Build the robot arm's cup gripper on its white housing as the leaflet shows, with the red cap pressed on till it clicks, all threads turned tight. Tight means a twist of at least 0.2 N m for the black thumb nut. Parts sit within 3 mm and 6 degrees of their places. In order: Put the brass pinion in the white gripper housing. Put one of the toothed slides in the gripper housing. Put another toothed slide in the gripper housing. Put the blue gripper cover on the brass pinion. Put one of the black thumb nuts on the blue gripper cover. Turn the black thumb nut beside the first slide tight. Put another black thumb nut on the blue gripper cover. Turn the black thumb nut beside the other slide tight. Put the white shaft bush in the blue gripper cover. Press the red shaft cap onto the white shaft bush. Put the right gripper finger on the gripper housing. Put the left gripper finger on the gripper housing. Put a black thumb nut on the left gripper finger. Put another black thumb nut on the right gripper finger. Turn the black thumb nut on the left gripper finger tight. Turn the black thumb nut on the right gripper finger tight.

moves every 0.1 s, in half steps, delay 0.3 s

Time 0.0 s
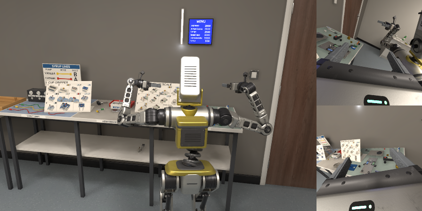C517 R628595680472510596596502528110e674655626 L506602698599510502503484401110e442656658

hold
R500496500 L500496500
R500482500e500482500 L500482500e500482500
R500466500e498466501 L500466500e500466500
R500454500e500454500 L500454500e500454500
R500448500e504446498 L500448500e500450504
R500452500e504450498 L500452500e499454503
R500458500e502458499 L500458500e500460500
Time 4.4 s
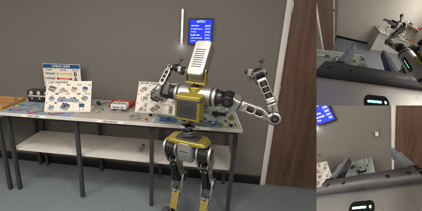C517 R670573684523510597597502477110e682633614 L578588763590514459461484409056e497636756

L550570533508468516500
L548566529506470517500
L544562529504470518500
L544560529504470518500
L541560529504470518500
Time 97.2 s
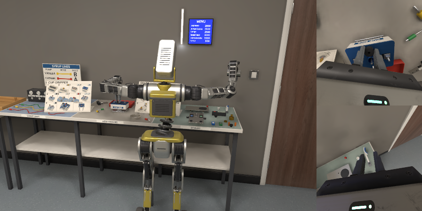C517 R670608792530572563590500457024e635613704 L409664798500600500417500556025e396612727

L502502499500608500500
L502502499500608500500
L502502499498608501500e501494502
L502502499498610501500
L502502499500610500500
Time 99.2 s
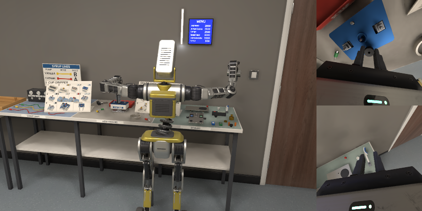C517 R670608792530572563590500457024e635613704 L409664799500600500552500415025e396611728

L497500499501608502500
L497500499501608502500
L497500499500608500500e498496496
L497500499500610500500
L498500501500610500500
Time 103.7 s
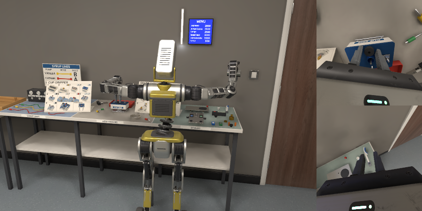C517 R670608792530572563590500457024e635613704 L409664798500600500414500551036e396612728

hold
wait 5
L500500500500546500500e499494498
L500500500500590500500
L500500500500608500500
L502500499500610500500
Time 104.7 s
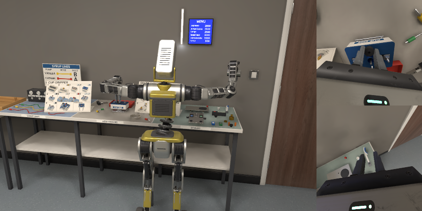C517 R670608792530572563590500457024e635613704 L409664798500600500414500551026e396612728

L502500499500610500500
L502500499500610500500
L502500499500610500500
L501500497500610500500
L501500497500610500500e498494501
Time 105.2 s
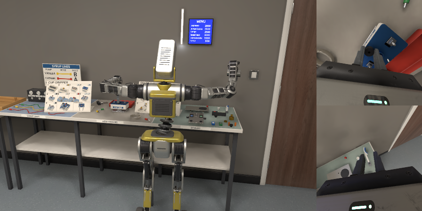C517 R670608792530572563590500457024e635613704 L409664799500600500491500600026e396612728

L501500497498610501500
L501500497498610501500
L501500497500610500500
L501500497500610500500
L501500497498610501500
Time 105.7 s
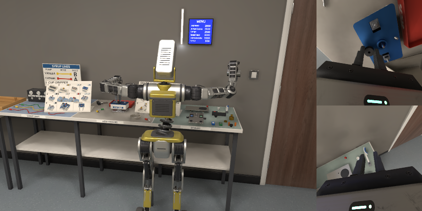C517 R670608792530572563590500457024e635613704 L409664799500600500580500560026e397611728

L501500497498610501500
L498500496500608500500
L498500496500608500500
L498500496498610501500e498494496
L499500498500610500500
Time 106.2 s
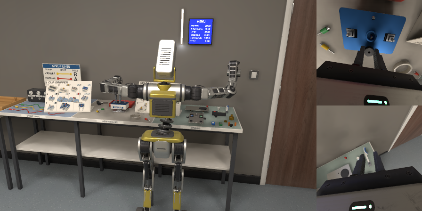C517 R670608792530572563590500457024e635613704 L409664799500600500593500463026e397612728

L499500498500610500500
L499500498501610502500
L499500498500610500500
L497500499500610500500
L497500499500610500500
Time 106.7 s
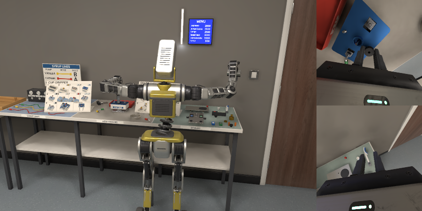C517 R670608792530572563590500457024e635613704 L409664799500600500517500401026e396611728

L497500499500608500500
L497500499500608500500
L500500500500610500500e499494498
L500500500500602500510
L500500500500564500500
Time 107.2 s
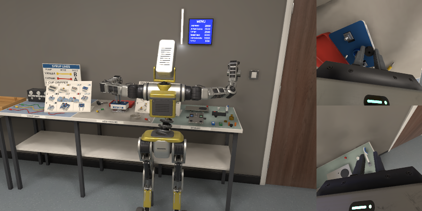C517 R670608792530572563590500457024e635613704 L409664798500600500425500434026e396612727

L500500500500524500500
hold
L500500500500492500500
L500500500500454500500
L500500500500414500500
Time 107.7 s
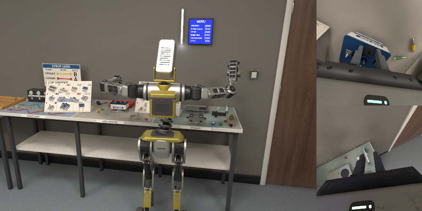C517 R670608792530572563590500457024e635613704 L409664798500600500400500498036e396611727

L500500500500394500500
L500500500500390500500
L500498500500390500500
L500498500500390500500
L500500500500390500500e498492501
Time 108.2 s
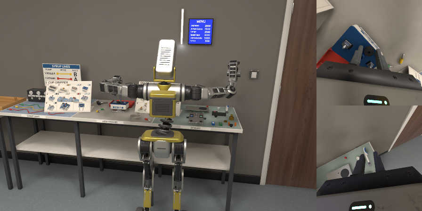C517 R670608792530572563590500457024e635613704 L409664798500600500415500447036e396611727

L500502500500392500500
L500500500501390502500
L500500500500390500500
L500500500500390500500
L500500500500390500500
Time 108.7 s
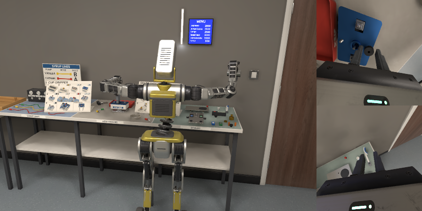C517 R670608792530572563590500457024e635613704 L409664798500600500500500400036e396611727

L500500500500390500500
L500500500500392500500
L500500500501392502500
L500500500501390502500
L500500500500390500500
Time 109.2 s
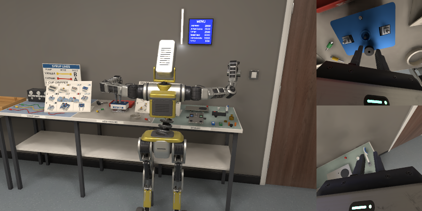C517 R670608792530572563590500457024e635613704 L409664798500600500586500449036e396611728

L500500500500390500500e500496500
L500500500500390500500
L500498500500390500500
L500500500500390500500
L500500500501390502500
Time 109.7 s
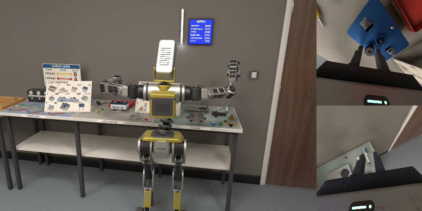C517 R670608792530572563590500457024e635613704 L409664798500600499589501546036e397612728

L500500500500390500500
L500500500500390500500
L500500500500392500500e499498498
L500500500500392500500
L500500500500390500500
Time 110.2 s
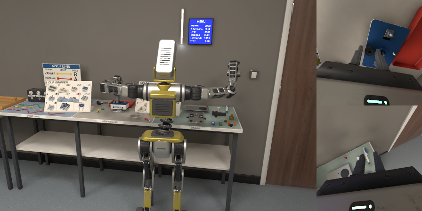C517 R670608792530572563590500457024e635613704 L409664798500600500507500600036e396612728

L500502500500398500500
L500500500500436500500
L500500500500476500500
hold
L500500500500500500464
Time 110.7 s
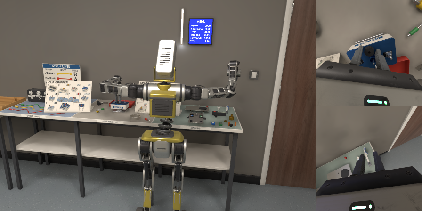C517 R670608792530572563590500457024e635613704 L409664798500600500420500560036e396612728

hold
hold
hold
hold
hold
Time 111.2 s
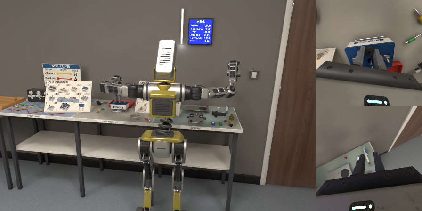C517 R670608792530572563590500457024e635613704 L409664798500600500414500551026e396612728

L500500500500546500500
L500500500500592500500
L502500499500608500500e498490501
L502500499500608500500
L502500499500610500500
L502500499500610500500
L502500499500610500500
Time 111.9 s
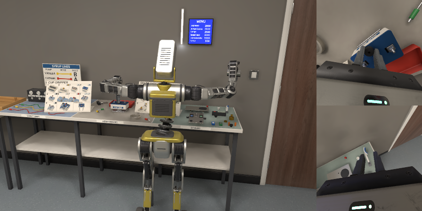C517 R670608792530572563590500457024e635613704 L409664799500600500460500592026e396611728

L502500499500610500500
L501500497500610500500
L501500497500610500500
L501500497498612501500
L501500497498610501500
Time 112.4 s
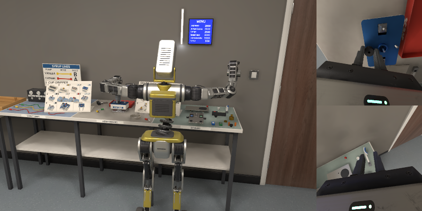C517 R670608792530572563590500457024e635613704 L409664799500600500558500582026e396611728

L501500497500610500500
L500500496498610501500
L500498496498610501500e498494496
L498498496500610500500
L498498496498610501500
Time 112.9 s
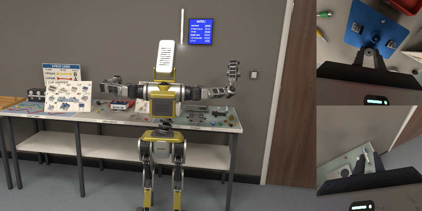C517 R670608792530572563590500457024e635613704 L409664799500600500600500493026e396612728

L498498496498610501500
L498498496500610500500
L498498496500610500500
L499498498501610502500
L497498499501608502500
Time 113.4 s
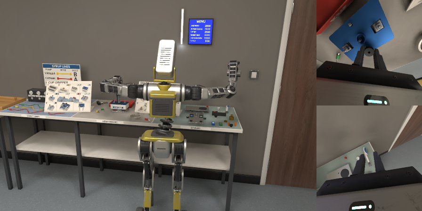C517 R670608792530572563590500457024e635613704 L409664799500600500546500411026e396611728

L497498499500608500500
L497498499500610500500e498492501
L497498499501610502500
L497498499500610500500
L498498501500610500500
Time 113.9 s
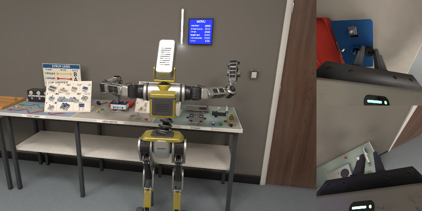C517 R670608792530572563590500457024e635613704 L409664799500600500448500414026e396612727

L498498501500602500510
L500498500500564500500
L500498500500524500500
hold
hold
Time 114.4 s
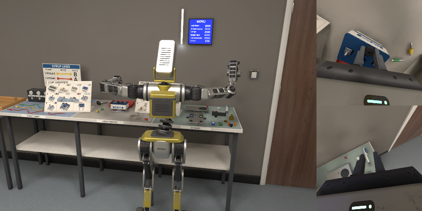C517 R670608792530572563590500457024e635613704 L409665798500600500400500494026e396611727

hold
L500500500500492500500
L500500500500456500500
L500500500500416500500
L500500500500398500500
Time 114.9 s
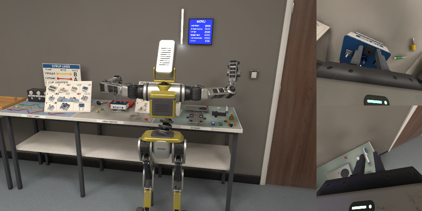C517 R670608792530572563590500457024e635613704 L409664798500600500400500497036e396611727

L500500500500394500500
L500502500500394500500e499496498
L500502500500394500500
L500500500500394500500
L500500500500392500500
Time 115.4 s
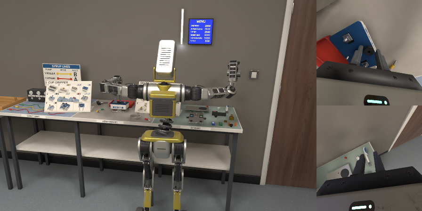C517 R670608792530572563590500457024e635613704 L409664799500600500433500426036e396612727

L500500500500392500500
L500500500500394500500
L500500500500394500500
L500500500501394502500
L500500500501394502500e498492501
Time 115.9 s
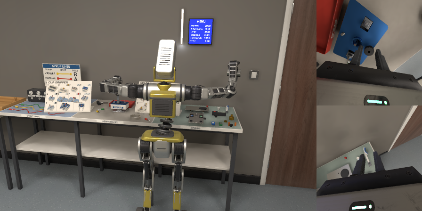C517 R670608792530572563590500457024e635613704 L409664798500600500526500403036e396611727

L500500500500394500500
L500498500500394500500
L500500500500394500500
L500500500500394500500
L500500500500392500500
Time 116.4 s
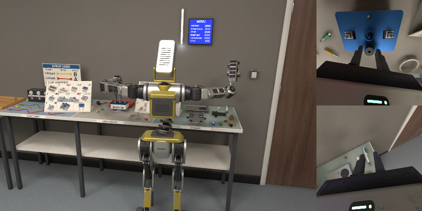C517 R670608792530572563590500457024e635613704 L409664799499600500595501468036e396611728

L500500500500392500500
L500500500500394500500
L500500500501394502500
L500500500501394502500
L500500500500394500500
